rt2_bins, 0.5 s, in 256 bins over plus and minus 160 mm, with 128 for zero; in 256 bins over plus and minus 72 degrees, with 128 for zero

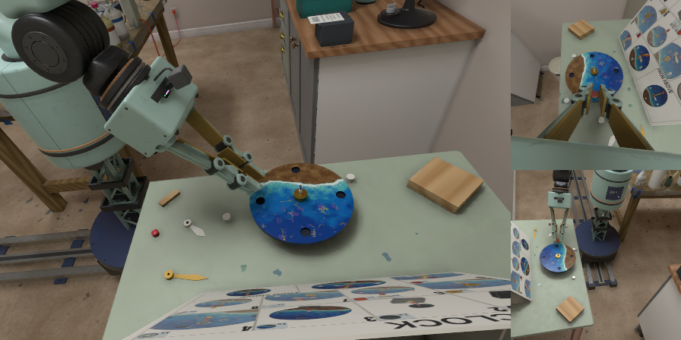R 590 -470 109, 63 -10 -77, -24 -97 -7, 16. Camera 631 -841 493, -5 71 -70, 99 -3 -11

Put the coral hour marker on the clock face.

0 184 74 121 124 133 149 236
